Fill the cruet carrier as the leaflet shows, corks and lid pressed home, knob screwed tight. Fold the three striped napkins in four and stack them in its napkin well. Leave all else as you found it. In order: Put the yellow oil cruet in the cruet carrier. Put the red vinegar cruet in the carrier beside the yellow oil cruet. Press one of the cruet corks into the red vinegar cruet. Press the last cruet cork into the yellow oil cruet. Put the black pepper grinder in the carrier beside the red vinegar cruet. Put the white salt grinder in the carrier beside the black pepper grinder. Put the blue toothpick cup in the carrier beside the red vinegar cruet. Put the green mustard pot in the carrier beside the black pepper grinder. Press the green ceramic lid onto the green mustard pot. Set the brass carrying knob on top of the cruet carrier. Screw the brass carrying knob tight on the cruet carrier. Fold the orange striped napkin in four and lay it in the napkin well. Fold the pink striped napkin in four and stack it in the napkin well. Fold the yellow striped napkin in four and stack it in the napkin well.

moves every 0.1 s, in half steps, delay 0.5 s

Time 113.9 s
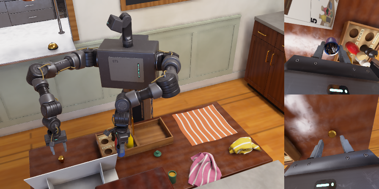C535 R374792540500600500406500467054e351695590 L457780532487599495467500594043e522692550

L471508561
L479518547
L488530526
L495538512501500502500
L501532502
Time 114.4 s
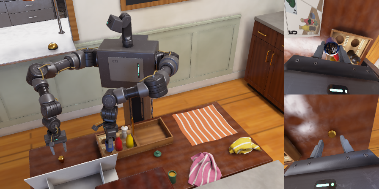C535 R374793540500600500406500467054e351695590 L442780544487599495467500594043e509693552

L503522500
hold
L500504500
hold
L500500500
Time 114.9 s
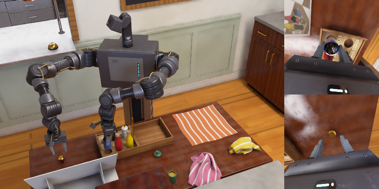C535 R374793540500600500406500467054e350695590 L439787551487599496467500594043e506698552

hold
L501500502
L500504500
L500508500
L500510500
L500510500
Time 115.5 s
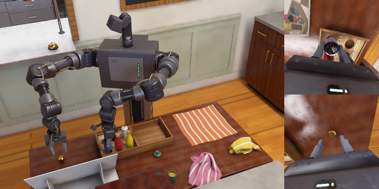C535 R374793540500600500406500467054e350695590 L440788551487599496467500594043e506699552

L500510500
L500512500
L500512500
L500512500
L500510500
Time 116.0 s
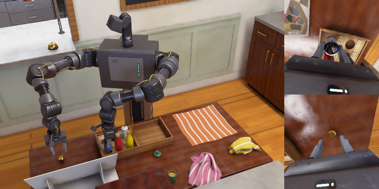C535 R374792540500600500406500467054e350695590 L439790550487599496467500594043e506700552

L501510502
L501510502
L501512502
L500512500
L500512500
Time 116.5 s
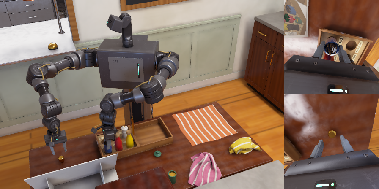C535 R374792540500600500406500467054e350695590 L439793550487599496467500594043e505702552

L500512500
L500510500
L500510500
L500510500
L500512500
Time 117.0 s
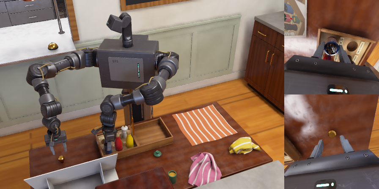C535 R374792540500600500406500467054e350695590 L439796551487599496467500594043e505705552

L500512500
L500512500
L500510500
L500508500
L501506502
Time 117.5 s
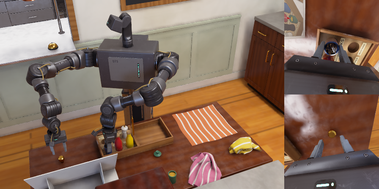C535 R374792540500600500406500467054e350695590 L439799551487599496467500594043e505707552

hold
hold
L500500500
hold
hold
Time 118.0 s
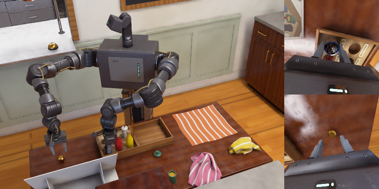C535 R374792540500600500406500467054e350695590 L439801551487599495467500594043e505708552

hold
hold
hold
L503500500500500500508
hold
hold
L500500500
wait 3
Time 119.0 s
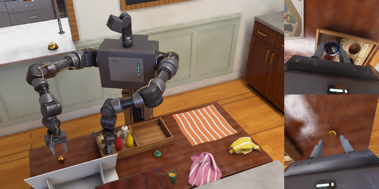C535 R374792540500600500406500467054e350695590 L439801551487599495467500594045e505708552

hold
L500490500
L500478500
L500458500
L501442502
L501430502
L503426497
L510428487
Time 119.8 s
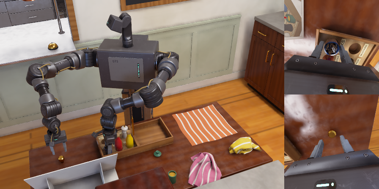C535 R374792540500600500406500467054e350695590 L439800551487599496467500594051e505707552

L521430475
L533436459e537448500
L547442450
L561456448500500497500
L572470452
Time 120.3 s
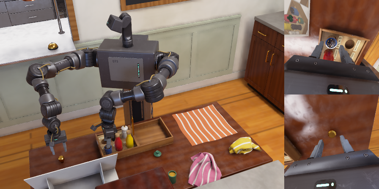C535 R374792540500600500406500467054e350695590 L440785550487599495467500594051e507697552

L583486456502500496500
L591500462502500496500
L596506465502500493500
L598506467
L595504467503500495500e565490502
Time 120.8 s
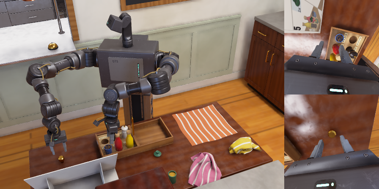C535 R374792540500600500406500467054e350695590 L450772540487599495467500594051e518687551

L595506467503498495500e559478508
L595506464502498493500e553476510
L594508465500500494500e555488509
L591510462e553500507
L591516459502500496500
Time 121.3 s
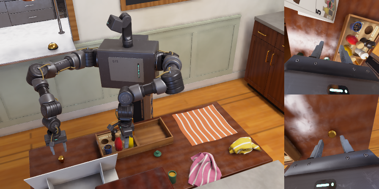C535 R374792540500600500406500467054e350695590 L472771531491600497467500594051e536687550

L590520455502500496500
L587522455502500496500
L587524455
L587524455499500496500
L587524455500500494500
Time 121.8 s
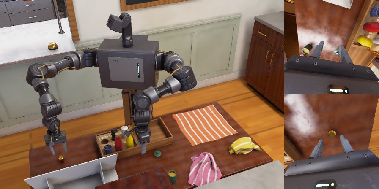C535 R374793540500600500406500467054e350695590 L494773522495600498467500594051e549685552

L583524456
L573532462
L558540469500500497500
L534540481
L515532493
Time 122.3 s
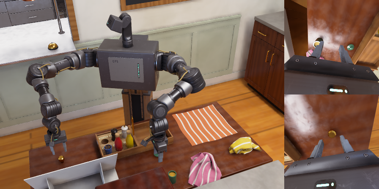C535 R374792540500600500406500467054e350695590 L515779510498600499467500594051e557689552

L502518499
hold
L500500500
hold
hold
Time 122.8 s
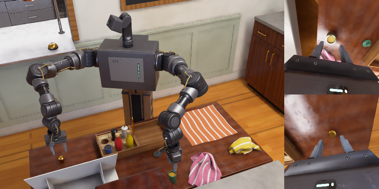C535 R374792540500600500406500467054e350695590 L529787503500600500467500594051e559695551

L500504500500500500509
L498510501
L498520501
L500526500
L500532500
L500534500
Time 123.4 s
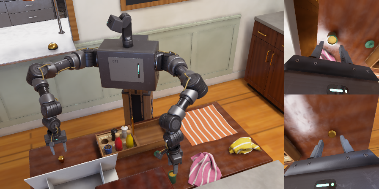C535 R374792540500600500406500467054e350695590 L529789503500600500467500594051e559696551

L497534500
L499532498
L500532500500498500500
L500530500
L500524500
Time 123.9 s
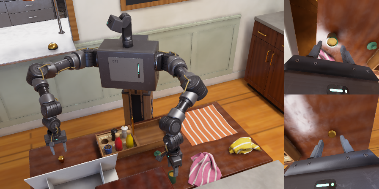C535 R374792540500600500406500467054e350695590 L529794503500600500467500594060e558700551

L500516500
L500508500
hold
hold
hold
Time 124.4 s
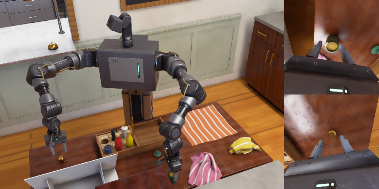C535 R374792540500600500406500467054e350695590 L528802503500600500466500594060e557705550

L501500502500500500497
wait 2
L500500500500500500497
hold
L500500500500500500497
hold
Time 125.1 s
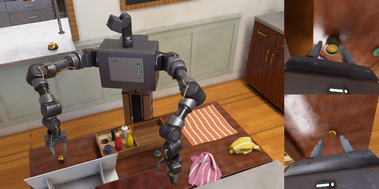C535 R374792540500600500406500467054e350695590 L528804503500600500466500594060e557706550

L500498500500500500497
hold
L500500500500500500497
hold
L500500500500500500497
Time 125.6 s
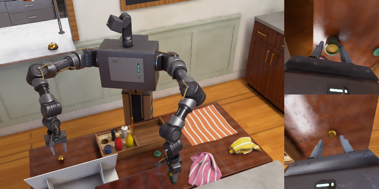C535 R374792540500600500406500467054e350695590 L528804502500600500466500594051e557706550

hold
L500498500500500500497
hold
hold
hold
